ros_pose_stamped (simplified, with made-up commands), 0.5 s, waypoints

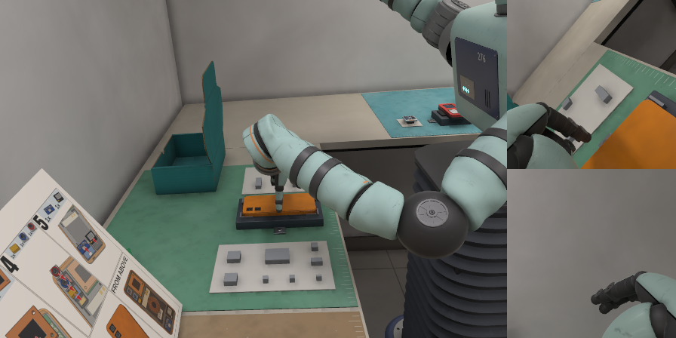R 466 -46 448, 40 75 -52, 91 -37 17, 81, tips 13 -10 103, 18 89 104, 3 90 105. L 525 73 51, 2 -8 -100, 0 100 -8, 53, tips 13 5 104, 13 -84 106, 5 -38 53. Camera 514 847 480, 7 -90 -42, -100 -4 -8
right_pose: {position: {x: 0.4662, y: -0.0455, z: 0.4484}, orientation: {x: -0.698, y: -0.523, z: -0.443, w: 0.207}}
right_gripper: {position: 0.0806}
right_thumb: {thumb_x: 0.0126, thumb_y: -0.0103, thumb_z: 0.1033}
right_index: {index_x: 0.0178, index_y: 0.0890, index_z: 0.1043}
right_middle: {middle_x: 0.0034, middle_y: 0.0896, middle_z: 0.1053}
left_pose: {position: {x: 0.5246, y: 0.0725, z: 0.0510}, orientation: {x: 0.001, y: 0.999, z: -0.040, w: 0.008}}
left_gripper: {position: 0.0529}
left_thumb: {thumb_x: 0.0126, thumb_y: 0.0048, thumb_z: 0.1042}
left_index: {index_x: 0.0127, index_y: -0.0837, index_z: 0.1055}
left_middle: {middle_x: 0.0052, middle_y: -0.0377, middle_z: 0.0530}

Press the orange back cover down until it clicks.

right_pose: {position: {x: 0.4661, y: -0.0454, z: 0.4484}, orientation: {x: -0.698, y: -0.523, z: -0.444, w: 0.207}}
left_pose: {position: {x: 0.5247, y: 0.0729, z: 0.0560}, orientation: {x: 0.001, y: 0.999, z: -0.040, w: 0.008}}
left_gripper: {position: 0.0562}
left_thumb: {thumb_x: 0.0126, thumb_y: 0.0082, thumb_z: 0.1043}
left_index: {index_x: 0.0128, index_y: -0.0852, index_z: 0.1052}
left_middle: {middle_x: 0.0052, middle_y: -0.0364, middle_z: 0.0620}
